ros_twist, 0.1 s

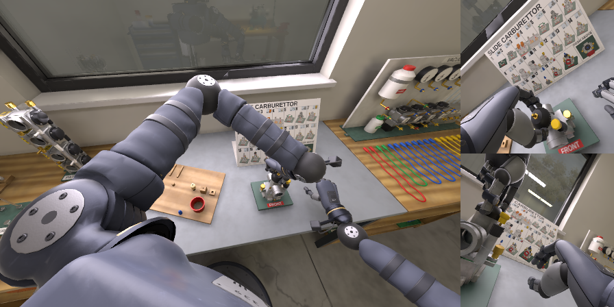R 566 -48 73, 50 51 -70, 63 34 70, 23, tips 15 28 124, 24 66 125, 6 66 126, -10 40 66, -21 39 60. L 485 65 144, 0 0 -100, -72 -70 0, 38, tips 15 -19 124, 24 -72 125, 6 -72 125, -10 -42 56, -22 -42 51. Base. Head 32 48. Camera 116 42 631, 56 36 -74, 54 -84 0

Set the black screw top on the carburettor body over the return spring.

right_twist: {linear: {x: 0.000, y: 0.000, z: 0.000}, angular: {x: 0.00, y: 0.00, z: 0.00}}
right_gripper: {position: 0.023}
right_thumb: {thumb_x: 0.000, thumb_y: 0.000, thumb_z: 0.000}
right_index: {index_x: 0.000, index_y: 0.000, index_z: 0.000}
right_middle: {middle_x: 0.000, middle_y: 0.000, middle_z: 0.000}
right_ring: {ring_x: 0.000, ring_y: 0.000, ring_z: 0.000}
right_little: {little_x: 0.000, little_y: 0.000, little_z: 0.000}
left_twist: {linear: {x: 0.000, y: 0.000, z: 0.000}, angular: {x: 0.01, y: -0.01, z: -1.74}}
left_gripper: {position: 0.023}
left_thumb: {thumb_x: 0.000, thumb_y: 0.000, thumb_z: 0.000}
left_index: {index_x: 0.000, index_y: 0.000, index_z: 0.000}
left_middle: {middle_x: 0.000, middle_y: 0.000, middle_z: 0.000}
left_ring: {ring_x: 0.000, ring_y: 0.000, ring_z: 0.000}
left_little: {little_x: 0.000, little_y: 0.000, little_z: 0.000}
cmd_vel: {linear: {x: 0.000, y: 0.000}, angular: {z: 0.00}}
head: {pan: 0.00, tilt: 0.00}
